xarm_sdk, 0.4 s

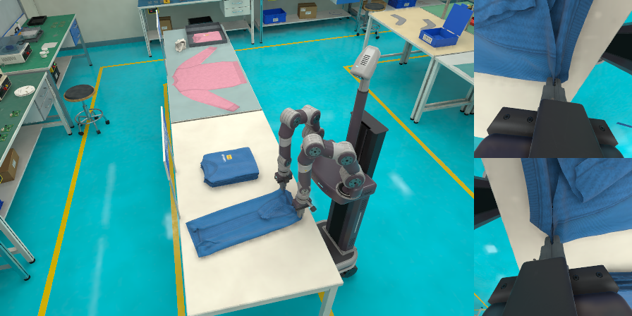R 279 -117 51, 0 0 -100, 100 0 0, 5. L 284 107 51, 1 0 -100, -100 -1 -1, 4. Base. Camera 980 1123 1536, -24 -71 -66, -93 36 -4
right.set_servo_cartesian([279.0, -117.1, 51.3, -179.8, 0.1, 90.2])
right.set_gripper_position(41)
left.set_servo_cartesian([283.8, 106.6, 50.7, -179.6, -0.3, -89.6])
left.set_gripper_position(35)
base.move(0.0, 0.0, 0.0)

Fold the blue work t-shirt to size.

right.set_servo_cartesian([316.1, -115.0, 112.8, -179.7, 0.2, 90.1])
right.set_gripper_position(0)
left.set_servo_cartesian([320.5, 107.7, 114.3, -179.7, -0.2, -89.6])
left.set_gripper_position(0)
base.move(-0.1, 0.0, 0.0)
